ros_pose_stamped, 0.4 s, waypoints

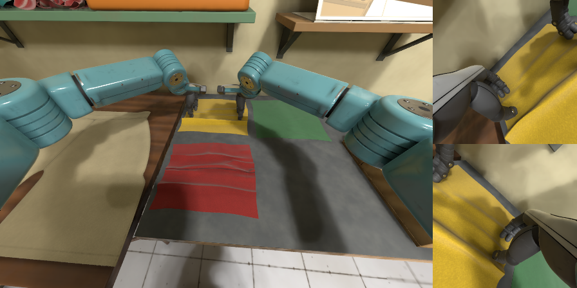R 756 -52 15, 0 0 -100, 100 -4 0, 31, tips 15 23 124, 21 69 125, 4 71 125. L 758 135 17, 1 0 -100, -100 4 -1, 33, tips 15 -23 124, 21 -70 125, 4 -72 125. Base. Head 4 46. Camera 259 6 352, 69 5 -72, 7 -100 0
right_pose: {position: {x: 0.7563, y: -0.0517, z: 0.0147}, orientation: {x: -0.720, y: -0.694, z: 0.000, w: 0.001}}
right_gripper: {position: 0.0315}
right_thumb: {thumb_x: 0.0149, thumb_y: 0.0235, thumb_z: 0.1245}
right_index: {index_x: 0.0210, index_y: 0.0688, index_z: 0.1249}
right_middle: {middle_x: 0.0041, middle_y: 0.0711, middle_z: 0.1248}
left_pose: {position: {x: 0.7577, y: 0.1353, z: 0.0170}, orientation: {x: -0.695, y: 0.719, z: -0.004, w: 0.002}}
left_gripper: {position: 0.0328}
left_thumb: {thumb_x: 0.0150, thumb_y: -0.0232, thumb_z: 0.1242}
left_index: {index_x: 0.0210, index_y: -0.0704, index_z: 0.1253}
left_middle: {middle_x: 0.0044, middle_y: -0.0717, middle_z: 0.1254}
base: {forward: 0.0000, left: 0.0000, turn_left: 0.000}
head: {pan: 0.071, tilt: 0.804}

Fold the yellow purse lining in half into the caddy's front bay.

right_pose: {position: {x: 0.7567, y: -0.0520, z: 0.0090}, orientation: {x: -0.721, y: -0.693, z: 0.000, w: 0.000}}
right_gripper: {position: 0.0318}
right_thumb: {thumb_x: 0.0149, thumb_y: 0.0237, thumb_z: 0.1244}
right_index: {index_x: 0.0210, index_y: 0.0683, index_z: 0.1254}
right_middle: {middle_x: 0.0041, middle_y: 0.0713, middle_z: 0.1248}
left_pose: {position: {x: 0.7573, y: 0.1349, z: 0.0094}, orientation: {x: -0.694, y: 0.720, z: -0.004, w: 0.002}}
left_thumb: {thumb_x: 0.0148, thumb_y: -0.0217, thumb_z: 0.1248}
left_index: {index_x: 0.0210, index_y: -0.0695, index_z: 0.1251}
left_middle: {middle_x: 0.0044, middle_y: -0.0698, middle_z: 0.1249}
